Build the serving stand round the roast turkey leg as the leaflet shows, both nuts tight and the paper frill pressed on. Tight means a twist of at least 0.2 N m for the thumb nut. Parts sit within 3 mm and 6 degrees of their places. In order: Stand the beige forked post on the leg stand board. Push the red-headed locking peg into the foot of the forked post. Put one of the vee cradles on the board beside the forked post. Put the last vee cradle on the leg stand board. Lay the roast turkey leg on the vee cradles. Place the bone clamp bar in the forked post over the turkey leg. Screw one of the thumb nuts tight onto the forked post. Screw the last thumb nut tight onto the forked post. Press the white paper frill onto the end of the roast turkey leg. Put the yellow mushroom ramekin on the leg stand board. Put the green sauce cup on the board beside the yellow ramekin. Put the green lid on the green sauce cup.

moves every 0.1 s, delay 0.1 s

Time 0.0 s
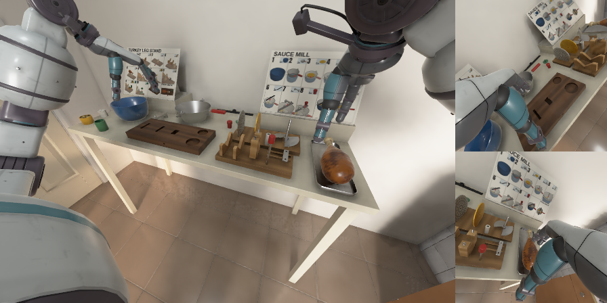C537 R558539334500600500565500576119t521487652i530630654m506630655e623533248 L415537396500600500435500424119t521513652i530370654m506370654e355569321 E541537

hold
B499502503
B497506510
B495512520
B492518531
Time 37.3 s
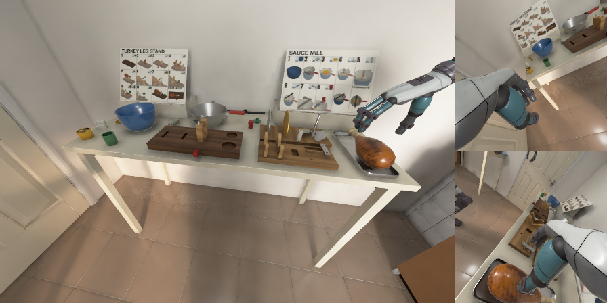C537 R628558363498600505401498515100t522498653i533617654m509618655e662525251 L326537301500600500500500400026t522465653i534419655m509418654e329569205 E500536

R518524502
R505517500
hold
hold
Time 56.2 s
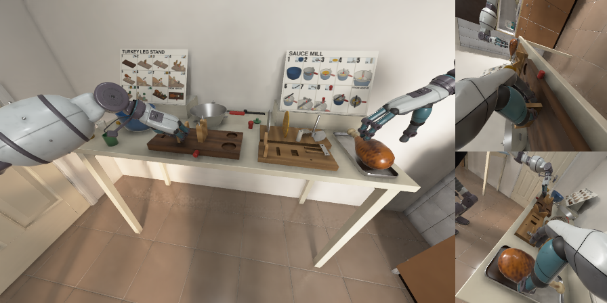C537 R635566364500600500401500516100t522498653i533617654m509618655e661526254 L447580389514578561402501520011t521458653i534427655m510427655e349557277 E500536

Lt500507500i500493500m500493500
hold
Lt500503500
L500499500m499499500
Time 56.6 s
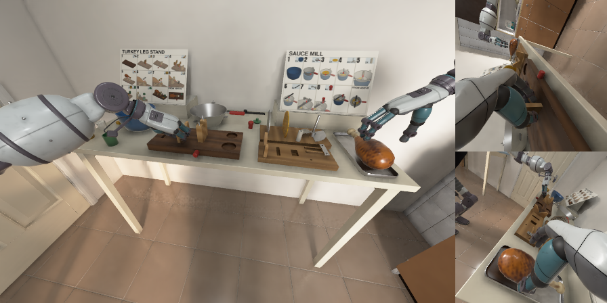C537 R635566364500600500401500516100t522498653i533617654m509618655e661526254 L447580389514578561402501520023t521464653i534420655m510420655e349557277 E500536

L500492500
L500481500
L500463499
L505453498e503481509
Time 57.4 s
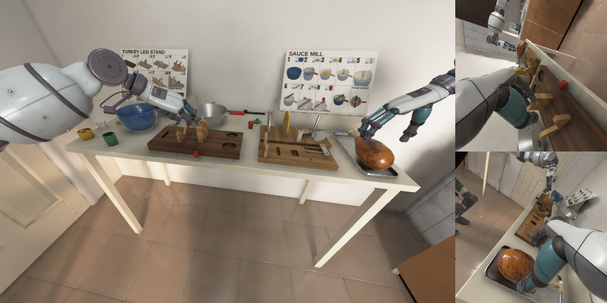C537 R635565364500600500401500516100t522498653i533617654m509618655e661526254 L459559386514578561402501520025t521465653i534419655m509420655e352550283 E500536

L567502484499500500500e525498528
L566502483e528497529
L567502483500500500500e531497530
L566502483e535498531
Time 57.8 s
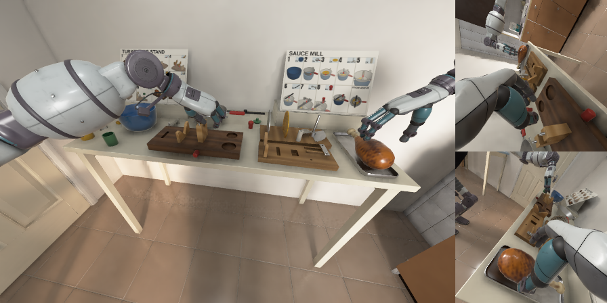C537 R635566364500600500401500516100t522498653i533617654m509618655e661526254 L485560379513579561402501520026t521465653i534419655m509419655e362548294 E500536

L567502483500500500500e537497531
L566503483e541497531
L567501483e544496530
L565504483e546498528
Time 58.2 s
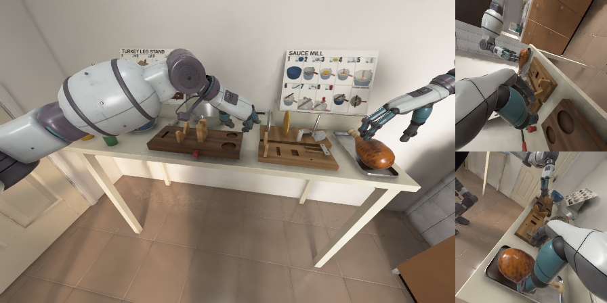C537 R635565364500600500401500516100t522498653i533617654m509618655e661526254 L512560373512579560402500519026t521465653i534419655m509419655e377546307 E500536

L559512485500500500500
L548521488
L528523493
L510521497
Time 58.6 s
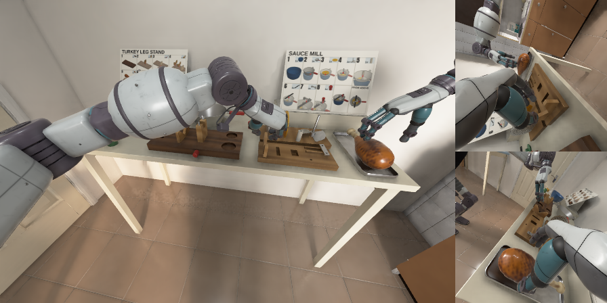C537 R635566364500600500401500516100t522498653i533617654m509618655e661526254 L534566367511579560402500519026t521465653i534419655m509419655e394547317 E500536

L499514500
L498507500
L499503500
hold
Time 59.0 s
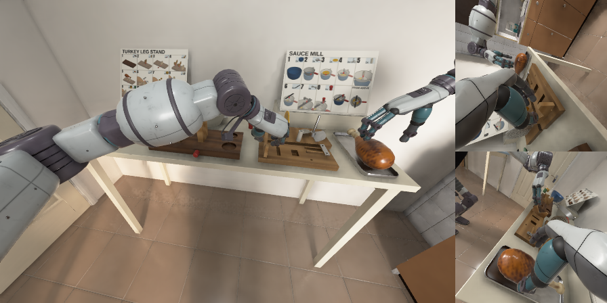C537 R635565364500600500401500516100t522498653i533617654m509618655e661526254 L535571367512579560402500519026t521465653i534419655m509419655e396551317 E500536

hold
hold
L500501501
L501509501
L502518501
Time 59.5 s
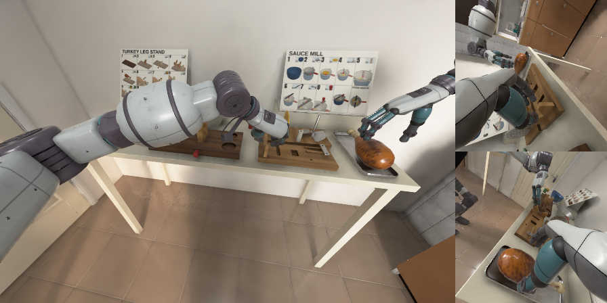C537 R635566364500600500401500516100t522498653i533617654m509618655e661526254 L535571367512579560402500519026t521465653i534419655m509419655e396551317 E500536

L502524501e501508499
L501523501e499508498
L500519500e499508498
L500513499499500500500e501508499
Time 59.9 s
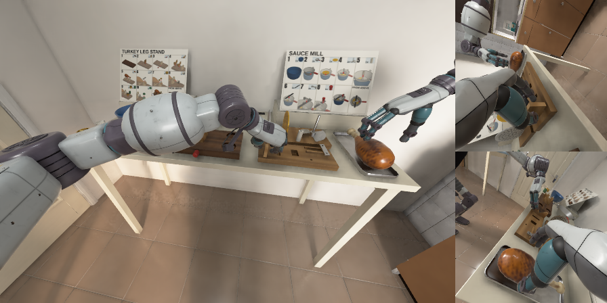C537 R635566364500600500401500516100t522498653i533617654m509618655e661526254 L535580367512579560402500519026t521465653i534419655m509419655e396555316 E500536

L499506500
L500502500
L500500500
hold
hold
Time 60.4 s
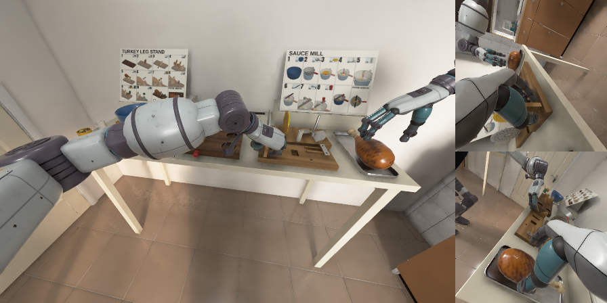C537 R635565364500600500401500516100t522498653i533617654m509618655e661526254 L535583367512579560402500519026t521465653i534419655m509419655e396557316 E500536

Lt500496500i500505500m500504500
Lt500495500i500506500m500506500
Lt500495500i500506500
Lt500495500i500506500m500506500
Lt500496500i500506500m500506500
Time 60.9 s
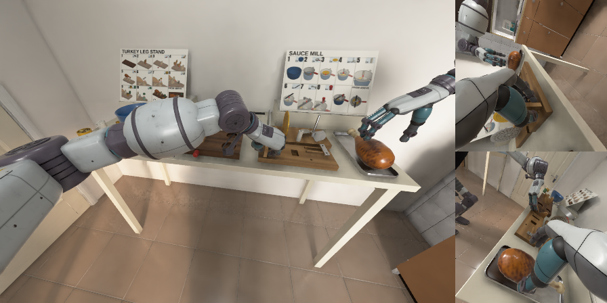C537 R635566364500600500401500516100t522498653i533617654m509618655e661526254 L535583367512579560402500519015t521460653i534425655m509425655e396557316 E500536

Lt500495500i500507500m500506500
Lt500499499i499502499m500501499
Lt500493498i499504498m500503498
Lt501486496i498506497m500505497
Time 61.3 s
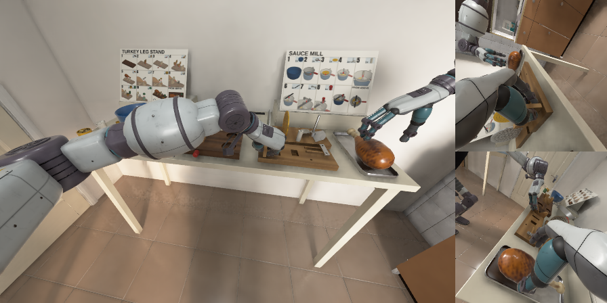C537 R635566364500600500401500516100t522498653i533617654m509618655e661526254 L535582367512579560402500519009t521459653i534429655m509429655e396557316 E500536

Lt502483495i498509497m499507497
L500499500
L500494500t502484495i498510497m499508497
L500487500
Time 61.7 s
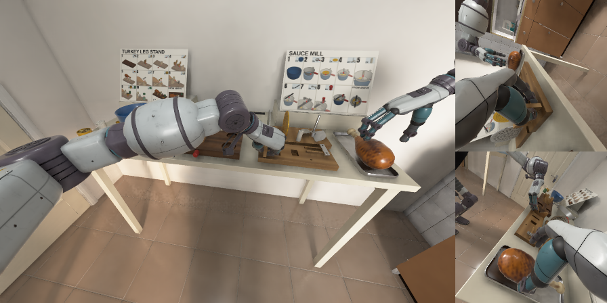C537 R635566364500600500401500516100t522498653i533617654m509618655e661526254 L535582367512579560402500519007t521457653i534429655m508429654e396557316 E500536

L500472500
L499458500
L495445501e500468504
L487442502e495466501
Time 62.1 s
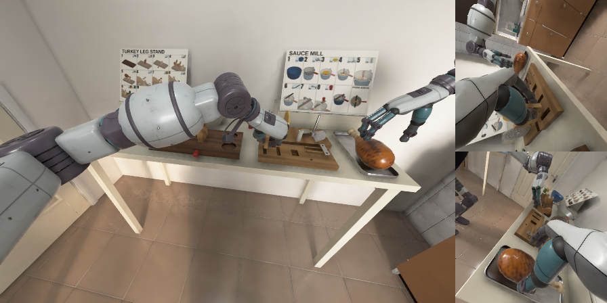C537 R635566364500600500401500516100t522498653i533617654m509618655e661526254 L535570367512579560402500519007t521457653i533430655m509429655e396552317 E500536

L469450507e479473492
L451464511
L438479515
L435488516
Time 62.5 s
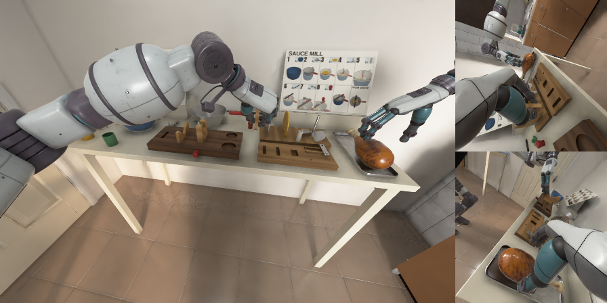C537 R635566364500600500401500516100t522498653i533617654m509618655e661526254 L521552370512579560402500519007t521457653i533430655m509429655e389541315 E500536

L434494516e457502472
L434495516e458501470
L434496516500499501500e463502471
L434496515e466503471
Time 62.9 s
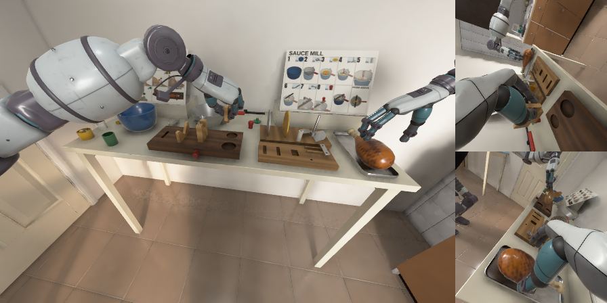C537 R635566364500600500401500516100t522498653i533617654m509618655e661526254 L495549376512579560402501519007t521457653i533430655m509429655e372542304 E500536

L434496515e468502471
L434495516e471502472
L435495516e475502474
L435495516500499500500e478502475
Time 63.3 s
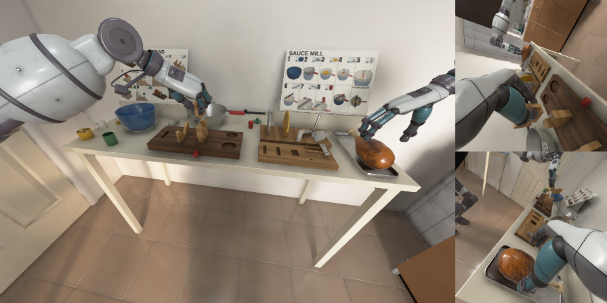C537 R635565364500600500401500516100t522498653i533617654m509618655e661526254 L468547383512579560402500519007t521457653i533430655m509429655e359543292 E500536

L435495516e480501476
L435496515e483500479
L435503515e484500480
L438510515
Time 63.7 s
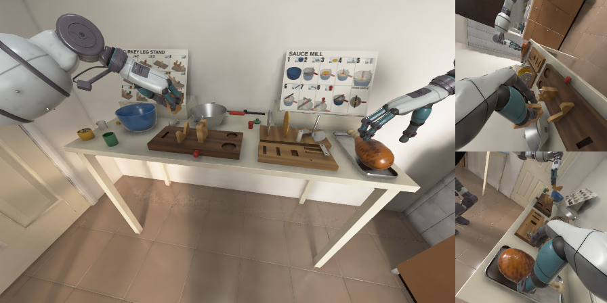C537 R635566364500600500401500516100t522498653i533617654m509618655e661526254 L442545389512579560402501518007t521457653i533430655m509429655e351544283 E500536

L451529512
L467546508
L484558505e492519485
L494554502501499501500e494515488
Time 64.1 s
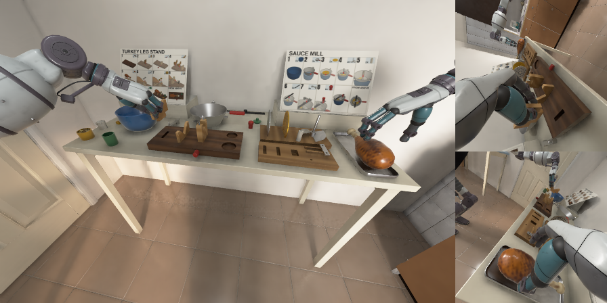C537 R635565364500600500401500516100t522498653i533617654m509618655e661526254 L424558393512579560402501518007t521457653i533430655m509429655e346548276 E500536

L500539500
L501521499
L501508499
L500504500
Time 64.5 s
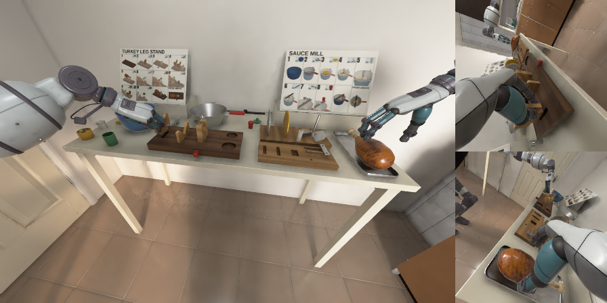C537 R635565364500600500401500516100t522498653i533617654m509618655e661526254 L424572393511579561402500518007t521457653i533430655m509429655e344553272 E500536

hold
hold
hold
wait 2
L502502498
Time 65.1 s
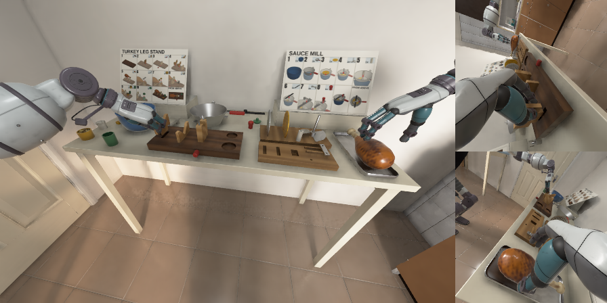C537 R635566364500600500401500516100t522498653i533617654m509618655e661526254 L424573394511579561402500518007t521457653i533430655m509429655e344553272 E500536

L502504497500501499500
L502505497
L500504499
L500504500
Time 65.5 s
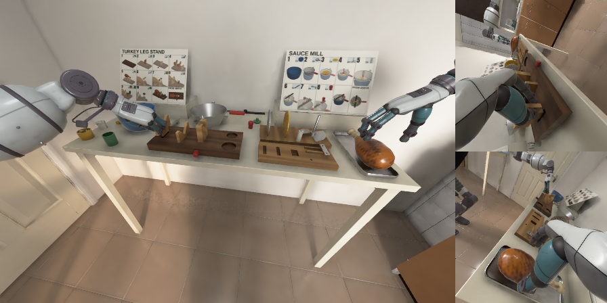C537 R635566364500600500401500516100t522498653i533617654m509618655e661526254 L424574393512579561402501518007t521457653i533430655m509429655e344554271 E500536

L500504500
L500504500
L500505500
L500505500
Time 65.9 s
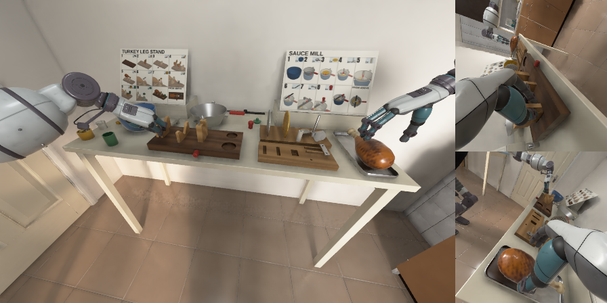C537 R635566364500600500401500516100t522498653i533617654m509618655e661526254 L424576393512579561402501518007t521457653i533430655m509429655e344555271 E500536

hold
L500501500
hold
hold
L500504500
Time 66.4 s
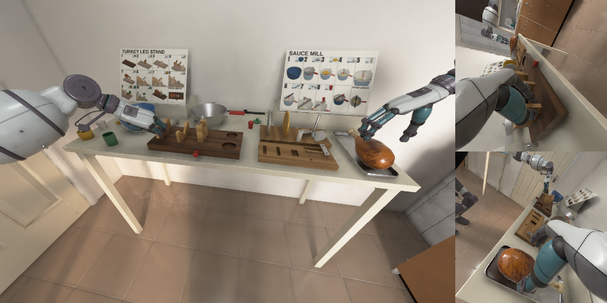C537 R635566364500600500401500516100t522498653i533617654m509618655e661526254 L424577393512579561402501518007t521457653i533430655m509429655e344555271 E500536

L500508500
L500510500
L500507500t501488496i499506498m500506497
Lt500496499i500502499m500502499
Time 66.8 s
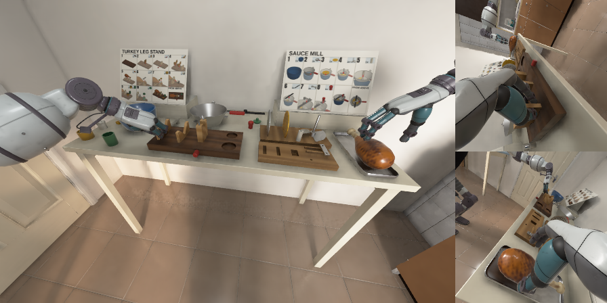C537 R635566364500600500401500516100t522498653i533617654m509618655e661526254 L424580393512579561402501518007t521457653i533430655m509429655e344556270 E500536

Lt500501500i500499500m500499500
hold
Li500499500m500499500
Lt500501500
Lt500503500i500497500m500497500
Lt500507500i500492500m500493500
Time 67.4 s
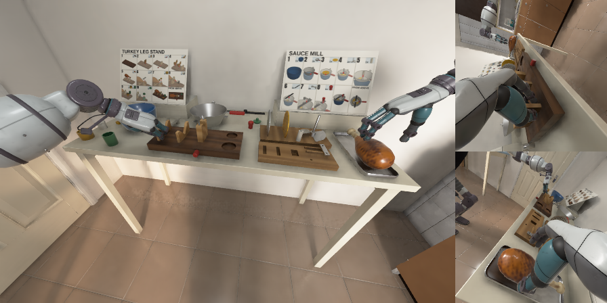C537 R635566364500600500401500516100t522498653i533617654m509618655e661526254 L424580393512579561402501518011t521459653i534428655m509427655e344557270 E500536

Lm500493500
Lt500503500
hold
Lt501499500
R500505501 L500496500i500500499m500500499
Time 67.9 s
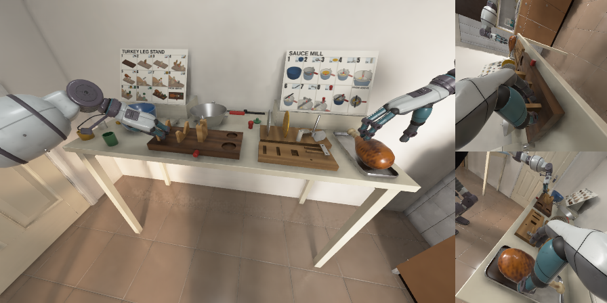C537 R635566364500600500401500516100t522498653i533617654m509618655e661526254 L424580393512579561402501518025t521465653i534420655m509420655e344557270 E500536

R499511501 L500491500
R499518502 L500485500
R499521502 L500482500500500501500e500491502
R500523501 L498479499e499489501
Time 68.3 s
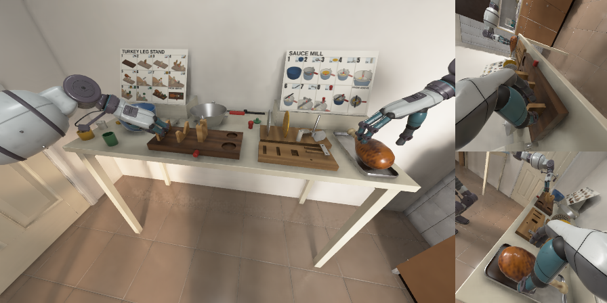C537 R634570365500600500401500516100t522498653i533617654m509618655e661527254 L424576393512579561402501518024t522464653i534420654m509420654e344556271 E500536

R500523500 L494476497
R500522500 L489476495
R499520500 L486475495
R500514500 L486479495
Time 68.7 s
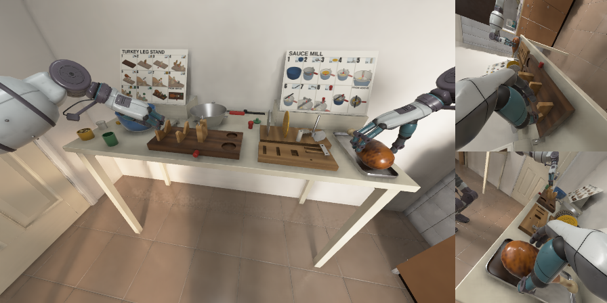C537 R634580365500600500401500516100t522498653i533617654m509618655e661530254 L421567391511579561402500518024t522464653i534420654m509420654e343552271 E500536

R500508500 L489483496
R500503500 L493489498
hold
L500500500
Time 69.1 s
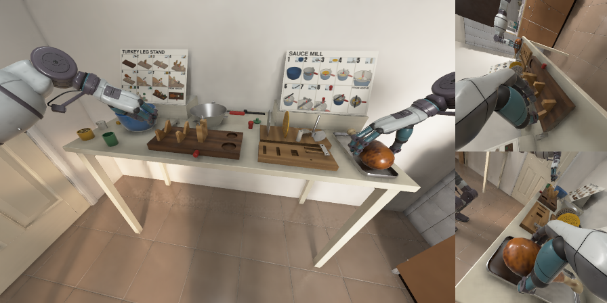C537 R634583365500600500401500516100t522498653i533617654m509618655e662531254 L417561390511579561402500518024t522464653i534420654m509420654e342550269 E500536

hold
hold
Rt500504500i500496500m500497500
Rt500507500i500492500m500494500
Rt500510500i500490500m500491500
